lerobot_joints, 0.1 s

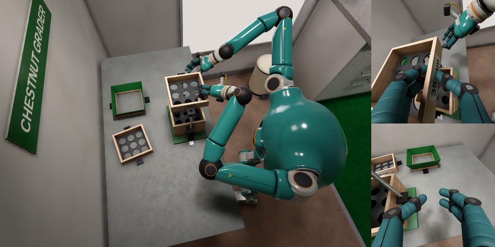R joints 64 126 -47 133 -116 29 -28, 509 -380 185, 76 6 -64, 8 -100 0, 24, tips 0 -21 145, 12 20 147, -12 20 147. L joints 112 18 -44 113 -133 97 -68, 435 -192 300, 58 -56 -60, -81 -34 -47, 4, tips 0 12 144, 12 -12 147, -12 -6 146. Torso joints 393. Base. Camera 490 422 1114, 2 -47 -88, -100 -5 0
{"right_j1.pos": 64.0, "right_j2.pos": 125.7, "right_j3.pos": -46.5, "right_j4.pos": 133.1, "right_j5.pos": -116.4, "right_j6.pos": 29.5, "right_j7.pos": -28.5, "right_grip.pos": 19, "right_thumb_x.pos": 0.0, "right_thumb_y.pos": -20.9, "right_thumb_z.pos": 145.2, "right_index_x.pos": 11.5, "right_index_y.pos": 19.9, "right_index_z.pos": 146.7, "right_middle_x.pos": -11.5, "right_middle_y.pos": 19.6, "right_middle_z.pos": 146.6, "left_j1.pos": 112.5, "left_j2.pos": 18.0, "left_j3.pos": -44.3, "left_j4.pos": 112.8, "left_j5.pos": -132.7, "left_j6.pos": 96.8, "left_j7.pos": -67.5, "left_grip.pos": 3, "left_thumb_x.pos": 0.0, "left_thumb_y.pos": 12.1, "left_thumb_z.pos": 144.0, "left_index_x.pos": 11.5, "left_index_y.pos": -11.7, "left_index_z.pos": 146.9, "left_middle_x.pos": -11.5, "left_middle_y.pos": -6.0, "left_middle_z.pos": 146.1, "t1.pos": 392.9, "forward.pos": 0.0, "left.pos": 0.0, "turn_left.pos": 0.0}

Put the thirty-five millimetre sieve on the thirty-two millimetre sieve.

{"right_j1.pos": 64.0, "right_j2.pos": 125.7, "right_j3.pos": -46.5, "right_j4.pos": 133.1, "right_j5.pos": -116.4, "right_j6.pos": 29.5, "right_j7.pos": -28.4, "right_grip.pos": 19, "right_thumb_x.pos": 0.0, "right_thumb_y.pos": -20.9, "right_thumb_z.pos": 145.3, "right_index_x.pos": 11.5, "right_index_y.pos": 20.1, "right_index_z.pos": 146.7, "right_middle_x.pos": -11.5, "right_middle_y.pos": 19.7, "right_middle_z.pos": 146.5, "left_j1.pos": 111.3, "left_j2.pos": 17.8, "left_j3.pos": -45.4, "left_j4.pos": 113.6, "left_j5.pos": -133.7, "left_j6.pos": 96.7, "left_j7.pos": -66.4, "left_grip.pos": 0, "left_thumb_x.pos": 0.0, "left_thumb_y.pos": -11.9, "left_thumb_z.pos": 132.0, "left_index_x.pos": 11.5, "left_index_y.pos": 16.9, "left_index_z.pos": 130.1, "left_middle_x.pos": -11.5, "left_middle_y.pos": 15.2, "left_middle_z.pos": 134.0, "t1.pos": 393.0, "forward.pos": -0.1, "left.pos": -0.2, "turn_left.pos": 0.0}
